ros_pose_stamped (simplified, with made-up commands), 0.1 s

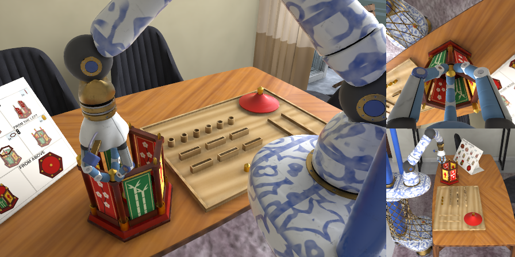R 322 393 938, 1 1 -100, 87 50 1, 12, tips 0 -13 146, 13 8 145, -12 7 146. Base. Camera -162 483 1366, 71 -42 -57, -52 -86 -1
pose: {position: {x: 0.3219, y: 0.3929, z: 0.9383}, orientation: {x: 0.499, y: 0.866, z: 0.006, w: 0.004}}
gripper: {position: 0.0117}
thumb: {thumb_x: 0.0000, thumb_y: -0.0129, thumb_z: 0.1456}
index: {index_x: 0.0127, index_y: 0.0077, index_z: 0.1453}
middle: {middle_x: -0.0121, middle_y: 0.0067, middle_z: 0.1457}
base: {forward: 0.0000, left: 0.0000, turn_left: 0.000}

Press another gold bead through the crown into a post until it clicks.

pose: {position: {x: 0.3219, y: 0.3930, z: 0.9354}, orientation: {x: 0.500, y: 0.866, z: 0.004, w: 0.004}}
gripper: {position: 0.0003}
thumb: {thumb_x: 0.0000, thumb_y: -0.0114, thumb_z: 0.1446}
index: {index_x: 0.0108, index_y: 0.0067, index_z: 0.1443}
middle: {middle_x: -0.0096, middle_y: 0.0047, middle_z: 0.1447}
base: {forward: 0.0000, left: -0.0001, turn_left: 0.000}
